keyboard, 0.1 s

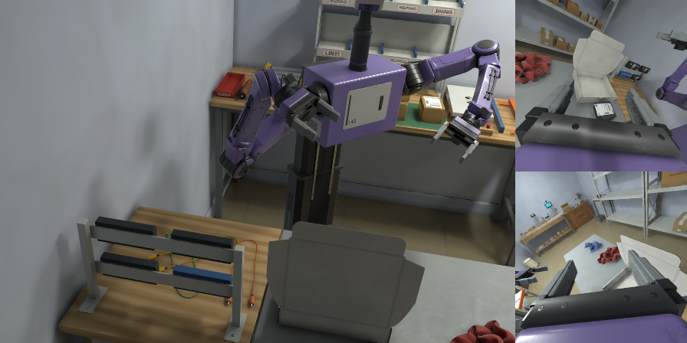R 209 676 1317, 74 30 -60, -66 20 -72, 94. L 635 825 1483, -63 25 -73, -77 -32 55, 94. Base. Camera 1222, 2 53 85, 100 -4 0

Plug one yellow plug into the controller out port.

R> a4 r4 s1 k1 e1
